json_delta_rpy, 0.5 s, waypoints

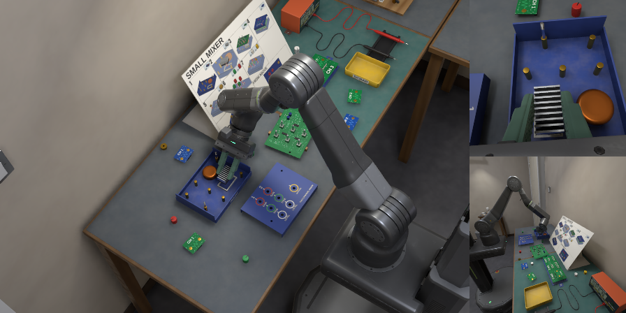R 553 37 61, -3 70 -71, 100 3 -1, 29. Base. Camera -75 752 1652, 34 -41 -85, -83 -56 -6

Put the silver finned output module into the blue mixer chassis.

{"arm": {"position": {"x": -3.0, "y": 0.7, "z": -20.6}, "rotation": {"roll": -0.3, "pitch": -0.2, "yaw": -0.8}, "grip": 0.00}, "base": {"forward": -0.1, "left": 0.1, "turn_left": 0.0}}
